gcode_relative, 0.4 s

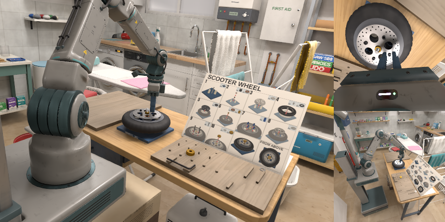R 576 63 97, 0 0 -100, 88 47 -1, 15. Base. Camera -304 -491 482, 82 45 -35, 51 -85 10

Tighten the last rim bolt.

G91 G1 X-0.6 Y-0.7 Z-0.1 A0.3 B-0.4 C48.8 S14.8
